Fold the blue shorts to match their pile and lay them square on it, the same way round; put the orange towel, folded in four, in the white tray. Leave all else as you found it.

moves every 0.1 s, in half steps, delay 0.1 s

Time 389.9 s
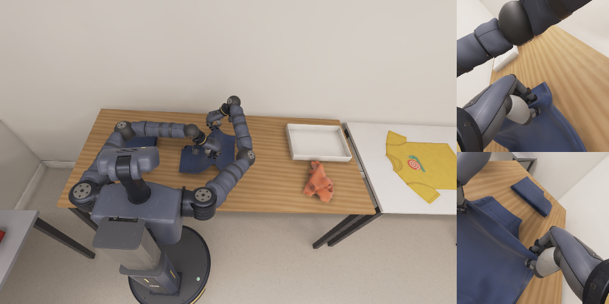C554 R493757485498600500400498494002t515529623i521546624m504546625r487547622l472549610e535732418 L496757435502600501400502493004t515472624i521453625m503453625r487452621l473451610e392713436

R500460502 L500460498e501460494
R500466500 L501464496e499462494
R500468500 L501468496e499474496
R498474502 L500474498e501482496
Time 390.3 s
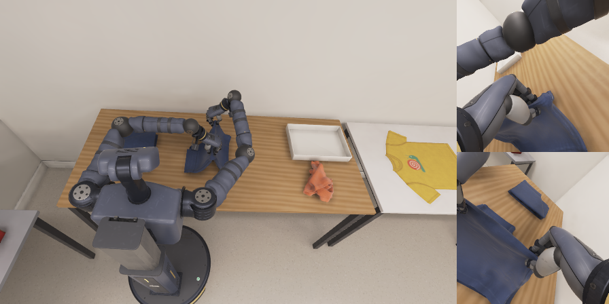C554 R493748485498600500400498494002t515529623i521546624m504546625r487547622l472549610e534728419 L496748434502600500400502493004t515472624i521453625m503453626r487452621l473451610e392705435

R498486502
L498496498
hold
hold
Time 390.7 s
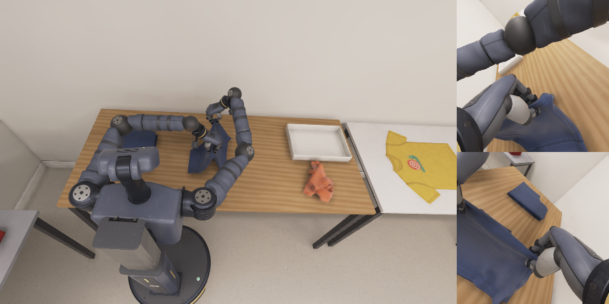C554 R493745485498600500400498494002t515529623i521546624m504546625r487547622l472549610e533726420 L496745434502600500400502493004t515472624i521453625m503453626r487452621l473451610e392703435

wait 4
R500494500e500492500 L500494498e500496500
R500482500e500480500 L500480498e500482500
R500466500e500466500 L501466496e500468500
R500454500e498458502 L499454496e500458500
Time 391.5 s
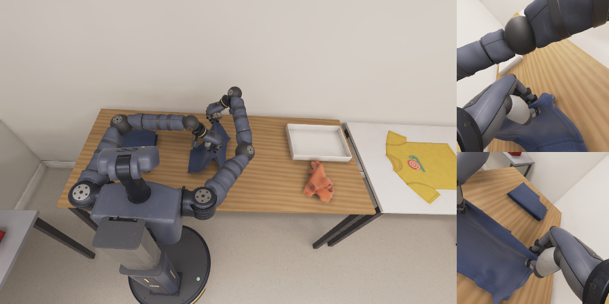C554 R493744485498600499400498494002t515529623i521546624m504546625r487547622l472549610e533724420 L496744435502600500400502493004t515472624i521453625m503453626r487452621l473451610e392701435

R500448500e498452502 L499448496e500454500
R500450502e498452502 L500448498e500454500
R500454502e498454502 L500452498e500456500
R500456500e500456500 L500456498e500456500
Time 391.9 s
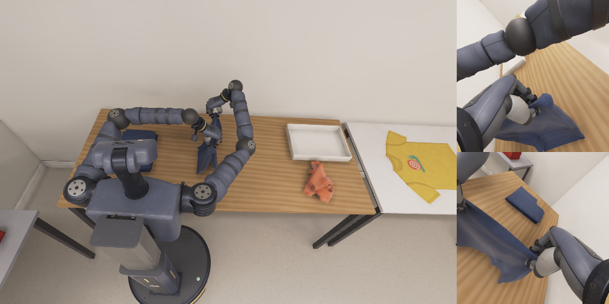C554 R493733485498600499400498494002t515529623i521546624m504546625r487547622l472549610e533714420 L496733434502600500400502493004t515472624i521453625m503453626r487452621l473451610e392691435

R500456500e500456500 L500456498e500456500
R500456500e500456500 L500458498e500456500
R500456500e500456500 L498456498e500456500
R500458502e500456500 L498456498e500458500
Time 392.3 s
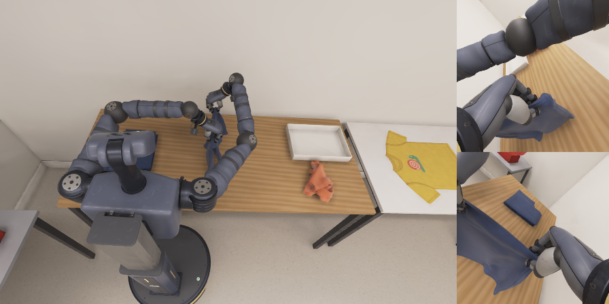C554 R493722485498600499400498494002t515529623i521546624m504546625r487547622l472549610e533704420 L497722434502600500400502493004t515472624i521453625m503453626r487452621l473451610e392682435

R500464502e500460500 L498464498e500460500
R500476500e502470498 L500478498e500470502
R500492500 Le498488502
hold
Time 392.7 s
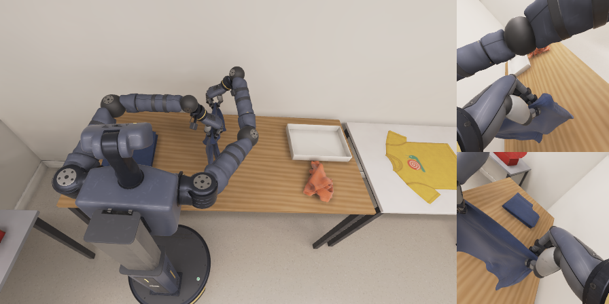C554 R493715485498600499400498494002t515529623i521546624m504546625r487547622l472549610e533696420 L496715434502600500400502493004t515472624i521453625m503453626r487452621l473451610e392673435

hold
hold
hold
hold
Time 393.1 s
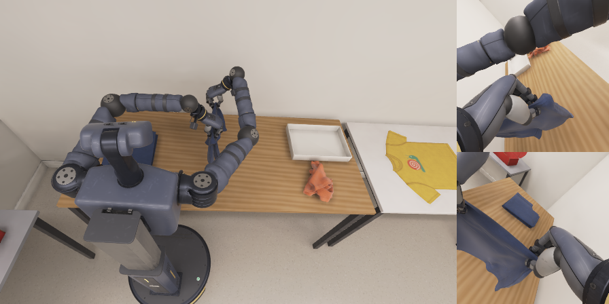C554 R493715485498600499400498494002t515529623i521546624m504546625r487547622l472549610e533696420 L497715435502600500400502493004t515472624i521453625m503453626r487452621l473451610e392673435

B500500506
L498498498 B500500517
B500500530
R493500503 B500500542
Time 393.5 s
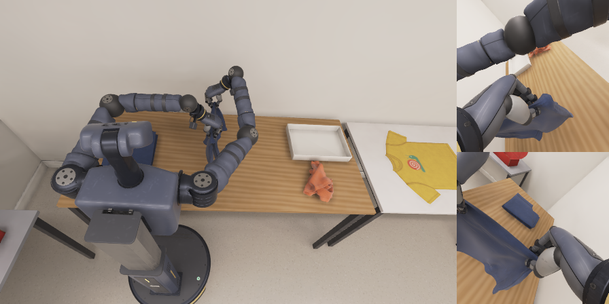C554 R491715486498600500400497492002t516529623i521546624m504546625r487547622l472549610e532696422 L495715436501600500400501491004t515472624i521453625m503453626r487452621l473451610e390673434

R491500503500498500500 L494498499 B500500552
B500500561
B500500568
R498498499 L499500497 B500500573
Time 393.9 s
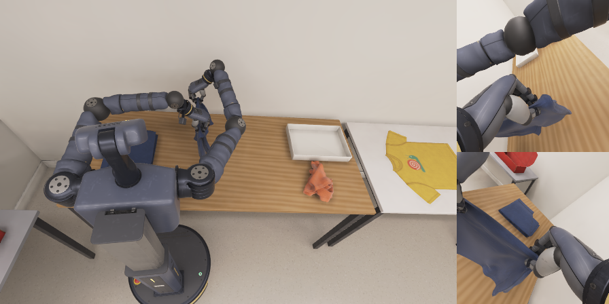C554 R467715494497600499403497476002t516529623i521546624m504546625r487547622l472549610e517696436 L479715444501600501403501477004t514472624i521453625m503453626r487452622l473451610e376673427

Lt506461482 B500500576
B500500577
R498500499 L499498497 B500500577
L499498497 B500500574
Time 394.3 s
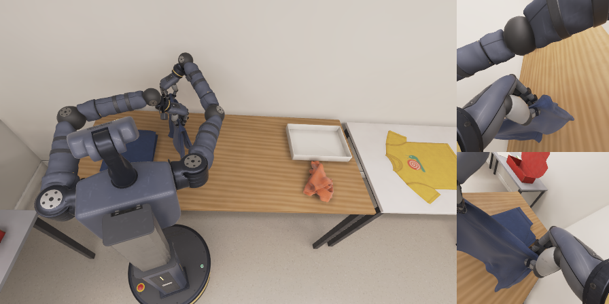C554 R430715498498600498411497455002t516529623i521546624m504546625r487547622l472549610e492696453 L453715452501600501411502455004t513472624i521453625m503453626r487452622l473451610e356673412

B500500570
B500500563
B500500554
R503498500 B500500544
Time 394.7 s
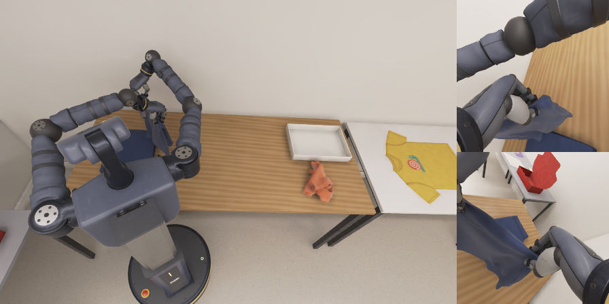C554 R395715494498600498422497437002t517530623i521547624m504546625r487547622l472549610e466696463 L428715454501600501422502437004t513471624i521453625m503453626r487452622l473451610e342673394

B500500533
L504498499 B500500521
R504498502 B500500509
R506498500 L506500500
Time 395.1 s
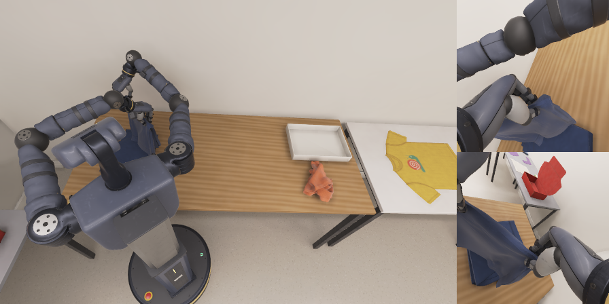C554 R379715489499600498429498429002t517530623i521547624m504546625r487547622l472549610e452696466 L415715453501600501429502429004t513471624i521453624m503453626r487452622l473451610e336673384

hold
hold
hold
hold
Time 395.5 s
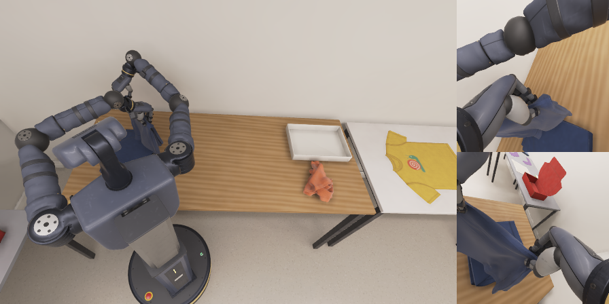C554 R379715489498600498430497429002t517530623i521547624m504546625r487547622l472549610e452696466 L416715453501600501429502429004t513471624i521453624m503453626r487452622l473451610e336673384

R497500500 L496498498
R496500498500502500500 L495498497500502500500
R493500498 L490498495
R493498498500502500500 L489498494500502500500
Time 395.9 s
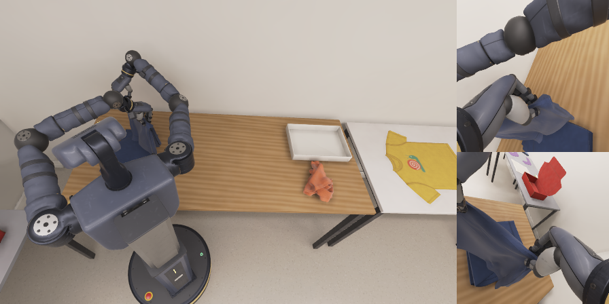C554 R379715489498600498429497429002t517530623i521547624m504546625r487547622l472549610e452696466 L415715453501600501429502429004t513471624i521453624m503453626r487452622l473451610e336674384

R492498499500504500500 L486498493500504500500
R489498499502504499500 L483498493500504500500
R486500499502504499500 L481500493500504500500
R483498499500506500500 L476500491500506500500
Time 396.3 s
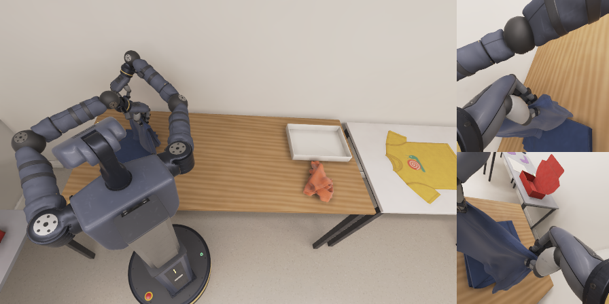C554 R377715489499600498427498431002t517530623i521547624m504546625r487547622l472549610e451696466 L412715452501600501427502432004t513471624i521453624m503453626r487452622l473451610e333675383

R480498499500508500500 L472498490498508501500
R479498497501508502500 L468498488498508501500
R476500497501508502500 L463498488500508500500
R472500498500510500500 L458498486500510500500
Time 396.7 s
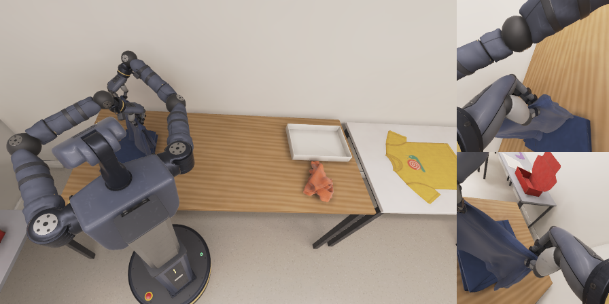C554 R373715489499600498424498435002t517530623i521547624m504546625r487547622l472549610e449696466 L407715450501600501424501435004t513471624i521453624m503453626r487452622l473451610e329677380

R469498498502512499500 L454500484500512500500
R466498498502514499500 L449500484498512501500e470508475
R465498496502514499500 L444498482498514501500e469508474
R462498496500514500500 L442498482500514500500e468512472
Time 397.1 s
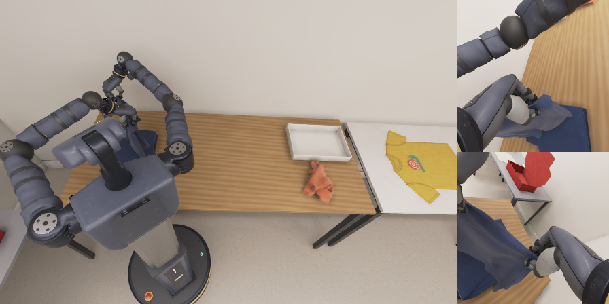C554 R366715488499600498418498442002t517530623i521547624m504546625r487547622l472549610e445695465 L396715447501600501418501442004t513471624i521453624m503453626r487452622l473451610e322680376

R459498496501516502500 L439500482500516500500
R458502494503516500500 L435500480498516501500
R458498497502516499500 L432498483498516501500
R456498496500516500500 L430500481498516501500
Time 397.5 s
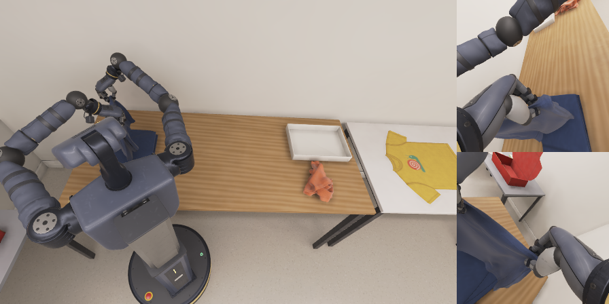C554 R359715488499600499413498451002t516530623i521547624m504546625r487547622l472549610e440694464 L384715443501600501413501451004t513471624i521453625m503453626r487452622l473451610e316683370

R458498494500518500500 L430500481500518500500
R459500493503518500500 L430498481500518500500
R459498493503516500500 L432498483498516501500e483500478
R459498493500516500500 L434498483498516501500
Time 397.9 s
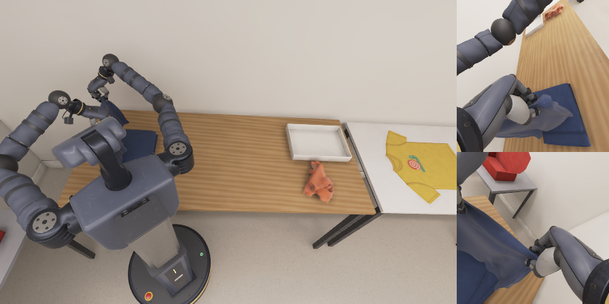C554 R348715487499600499407499464002t516530623i521547624m504546625r487547622l472549610e434693462 L367715439501600501407501464004t514471624i521453625m503453626r487452622l473451610e311687364

R461498495500516500500 L436498485498516501500
R463500495502516499500 L437500486498514501500
R465500494502514499500 L443500486498514501500
R468500494501514502500 L446500487501514502500
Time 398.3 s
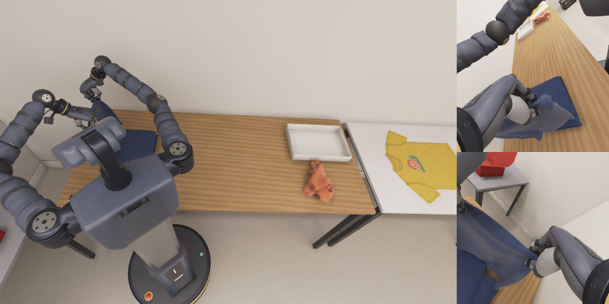C554 R341715485500600499404499473002t516530623i521547624m504546625r487547622l472549610e428691459 L354715436501600500404501474004t514471624i521453625m503453626r487452622l473451610e308688360

R473498494501512502500 L450498488501512502500
R476498494500510500500 L455498489498510501500
R476498494500510500500 L462498491498510501500
R478500496502510499500 L465500494498508501500
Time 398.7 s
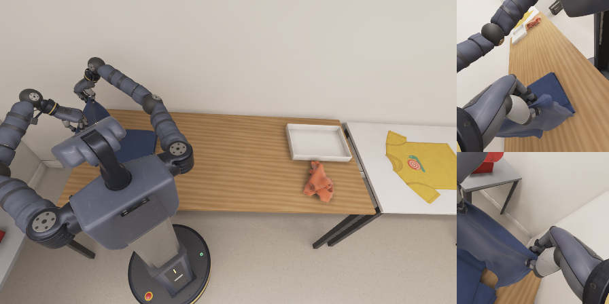C554 R334716484500600500402500483002t516530623i521547624m504546625r487547622l472549610e424690457 L343715434500600501401501483004t514471624i521453625m503453626r487452622l473451610e307688359

R483498496502508499500 L471500494498506501500
R486498496500506500500 L475498493500506500500e498490494
R489500496501504502500 L479498494500506500500e499492496
R490500498501504502500 L482498495
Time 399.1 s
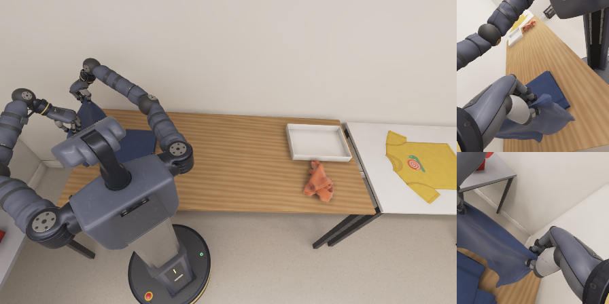C554 R329716483500600500401500490002t516530623i521547624m504546625r487547622l472549610e421689455 L335716432501600500401501489004t514471624i521453625m503453626r487452622l473451610e307688358

R493498498500504500500 L486498496500504503500
R494498500 L487498498
R496498498502502499500 L490498498500502500500
R496498498 L492498497500502500500
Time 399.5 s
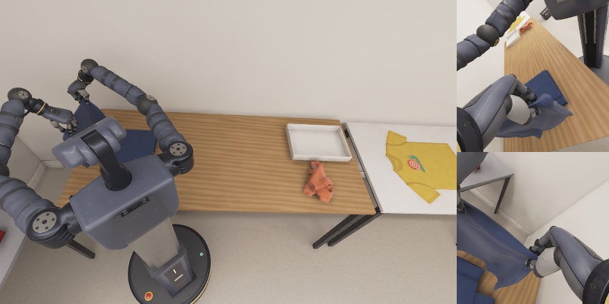C554 R327716483500600500400500492002t516530623i521547624m504546625r487547622l472549610e419689454 L331716432500600500400500492004t514471624i521453625m503453626r487452622l473451610e307687358

R499498498500502500500
R500498500
hold
hold
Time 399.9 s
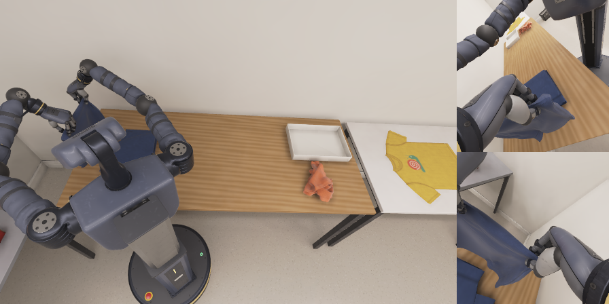C554 R326716482500600500400500494002t516530623i521547624m504546625r487547622l472549610e419689454 L330716431500600500400500493004t514471624i521453625m503453626r487452622l473451610e307687358

hold
hold
hold
hold
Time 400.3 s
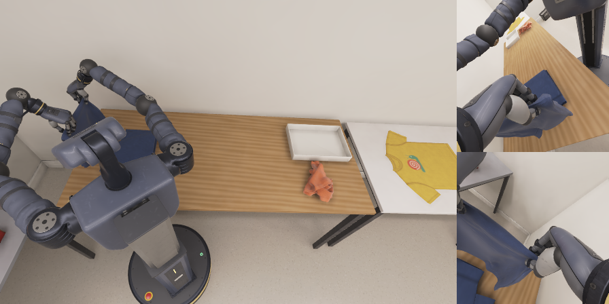C554 R326716482500600500400500494002t516530623i521547624m504546625r487547622l472549610e419689454 L330716431500600500400500493004t514471624i521453625m503453626r487452622l473451610e307687358

hold
hold
hold
hold
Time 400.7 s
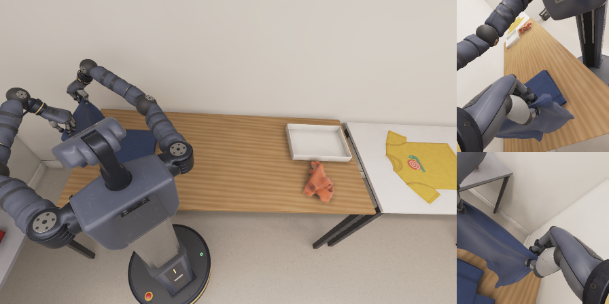C554 R326716482500600500400500494002t516530623i521547624m504546625r487547622l472549610e419689454 L330716431500600500400500493004t514471624i521453625m503453626r487452622l473451610e307687358

hold
hold
hold
hold
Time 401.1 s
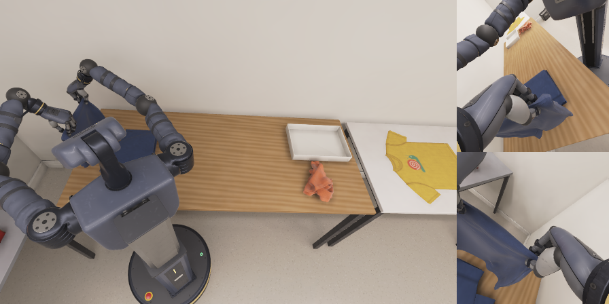C554 R326716482500600500400500494002t516530623i521547624m504546625r487547622l472549610e419689454 L330716431500600500400500493004t514471624i521453625m503453626r487452622l473451610e307687358

hold
hold
hold
hold
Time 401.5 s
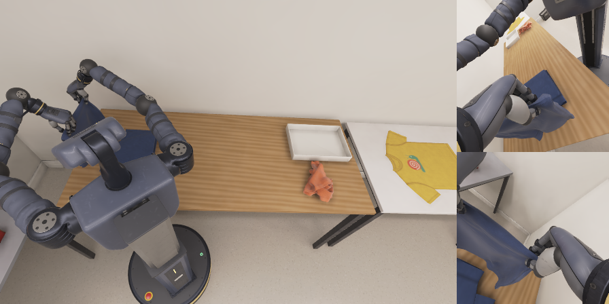C554 R326716482500600500400500494002t516530623i521547624m504546625r487547622l472549610e419689454 L330716431500600500400500493004t514471624i521453625m503453626r487452622l473451610e307687358

hold
hold
hold
hold
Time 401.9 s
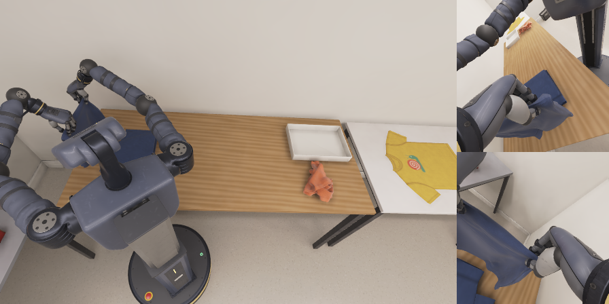C554 R326716482500600500400500494002t516530623i521547624m504546625r487547622l472549610e419689454 L330716431500600500400500493004t514471624i521453625m503453626r487452622l473451610e307687358

hold
hold
hold
R502510499 L502510499
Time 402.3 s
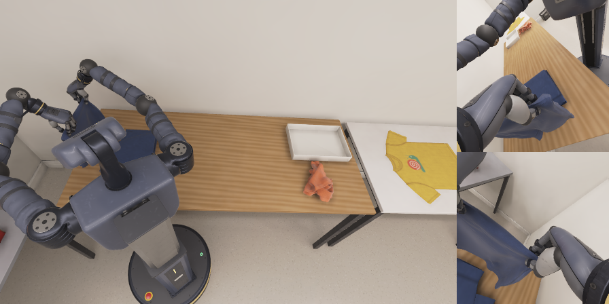C554 R326716482500600500400500494002t516530623i521547624m504546625r487547622l472549610e419689454 L330716431500600500400500493004t514471624i521453625m503453626r487452622l473451610e307687358

R502522499e508510506 L502522499
R503530500e514512507 L503530500
R506528500 L504530499
R507528499 L506528498
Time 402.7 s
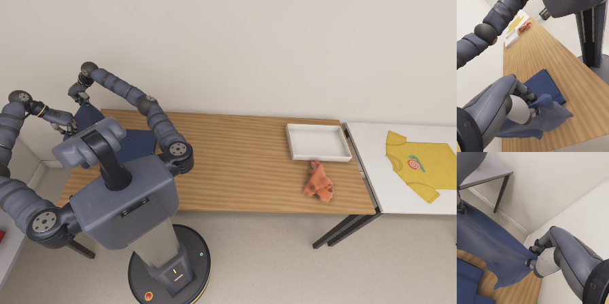C554 R327720482500600500400500494002t516530623i521547624m504546625r487547622l472549610e420691455 L330720432500600500400500493004t514471624i521453625m503453626r487452622l473451610e306689358

R507528499 L507526499
R507530499 L507528499
R508530501 L507530499
R510530499 L510532499
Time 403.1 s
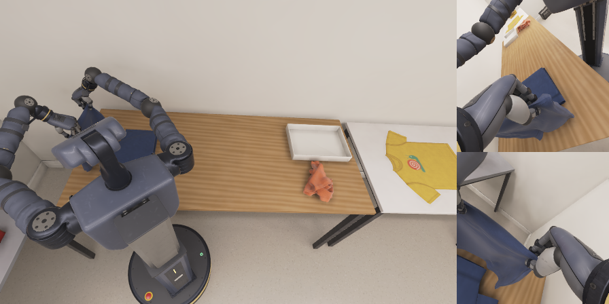C554 R328726482500600500400500494002t516530623i521547624m504546625r487547622l472549610e423695456 L332726432500600500400500493004t515471624i521453625m503453626r487452622l473451610e306693357

R511532501 L513532499
R516534500 L516532500e499512496
R520534501 L518534500
R523528501 L523528501
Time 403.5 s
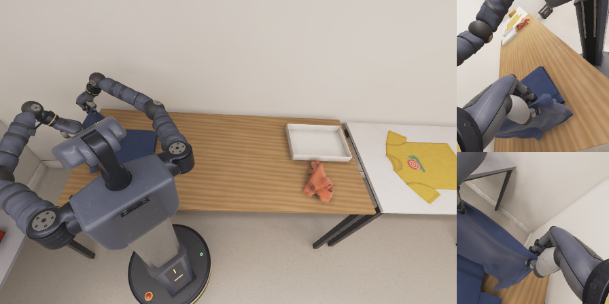C554 R330733482500600500400500494002t516530623i521547624m504546625r487547622l472549610e426700458 L334733432500600500400500493004t515471624i521453625m503453626r487452622l473451610e306697357

R527522503500500503500 L528524502500500503500
R534520502 L534520502
R542518503501500504500 L541516501500500503500
R545514503501500504500 L544514501501500504500
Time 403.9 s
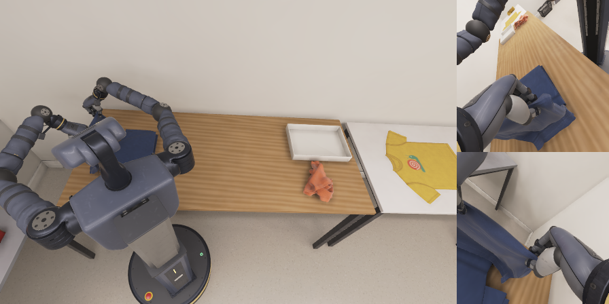C554 R336739483499600500400499494002t516530623i521547624m504546625r487547622l472549610e434705460 L340739432499600500400499493004t515471624i521453625m503453626r487452622l473451610e307699357

R548512503498500504500 L547514502500500506500
R547514502498500504500 L547516502500500506500
R545518503500500506500 L547518502500500506500e509502513
R544520504500500506500 L545520503500500506500e510500515
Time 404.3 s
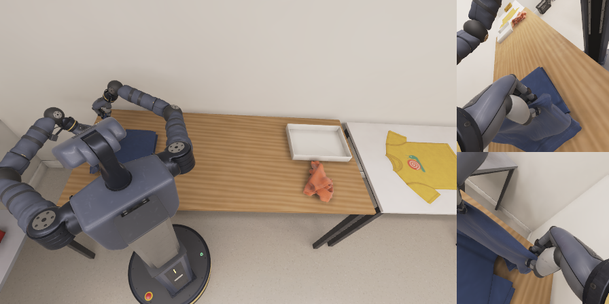C554 R346743483495600500400495494002t515530623i521547624m504547625r487547622l472549610e446710463 L349743433495600500400495493004t515471624i521453625m503453626r487452622l473451610e308701360

R545520503500500506500 L545518503500500506500e512500516
R545520503500500506500 L544520501501500507500
R544520504500500506500 L544520501501500507500
R542520503501500507500e552510499 L544522501500500506500
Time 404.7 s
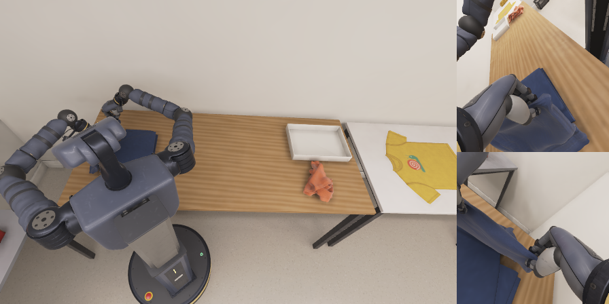C554 R355747484491600500401491494002t515530623i521547624m504547625r487547622l472549610e458715463 L359747433490600500401490493004t514471624i521453625m503453626r487452622l473451610e311701363

R542520503501500507500 L542520503500500506500
R541522504500500506500 L541520501501500507500
R541520504498500507500 L540520503501500507500
R538520504500500506500 L537520502500500506500
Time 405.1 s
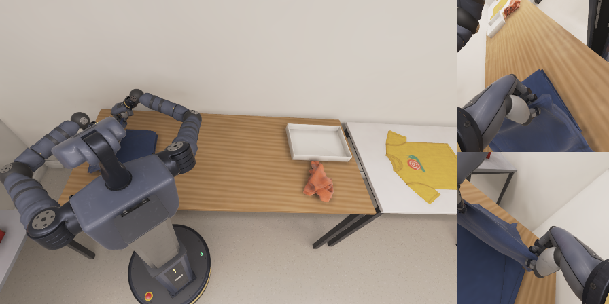C554 R364752485486599500401486494002t515530623i521547624m504547626r487547622l472549610e469717463 L368752434485599500401485493004t514471624i521453625m503453626r487452622l473451610e314703367

R538520504500500506500 L537520502500500506500
R535520504500500506500 L537520502500500506500
R535520504500500506500 L534520502500500506500
R532518503500500506500 L533520501500500506500
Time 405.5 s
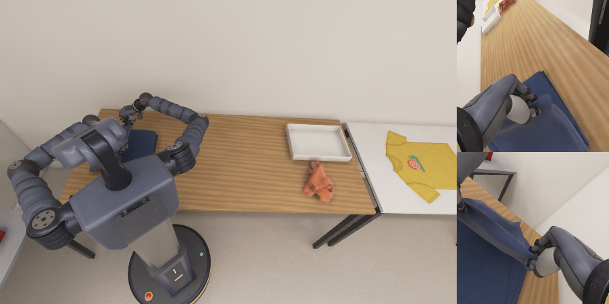C554 R372756485481598500402481494002t515530623i521547624m504547626r487547622l472549610e478720461 L376756435481598499402481493004t514471624i521453625m503453626r487452622l473451610e318704371

R531518502500498506500 L531518502502500506500e516500515
R530518503501500504500 L528516502502500506500e515498514
R528518502501500504500 L528516502500500506500e519502515
R527516503500500506500 L528518502498500504500e519502515
